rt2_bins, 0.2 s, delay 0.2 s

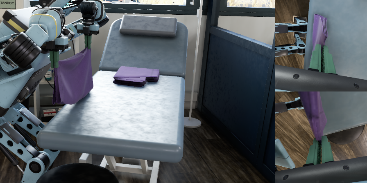R 270 -214 980, 0 -1 -100, 100 -4 0, 5. L 289 218 980, -1 1 -100, 100 -4 -1, 4. Base. Camera 828 -1588 1358, -13 94 -32, 99 15 4

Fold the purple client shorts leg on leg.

0 142 127 118 128 128 128 239 141 128 118 128 128 128 253 128 128 128
